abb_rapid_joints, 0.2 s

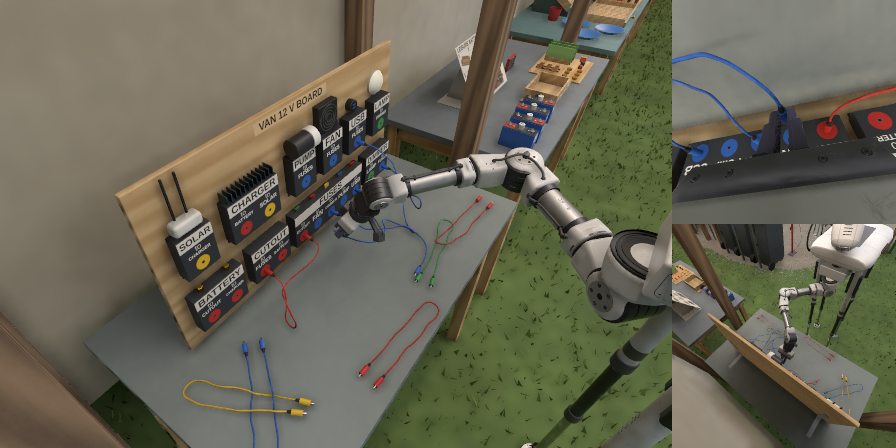R joints 42 97 -96 93 73 -66 56, 897 40 107, 50 1 -87, -1 100 0, 11. Torso joints 661. Base. Camera 383 732 946, 45 -58 -68, -80 -60 -1
MoveAbsJ [42.0,97.2,-95.5,92.8,72.6,-65.8,55.9], vmax, fine, tool0;
g_MoveTo 11.3;
Set_torso [661.2];
Set_base [0.0,0.0,0.0];

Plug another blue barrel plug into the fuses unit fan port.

g_MoveTo 0.3;
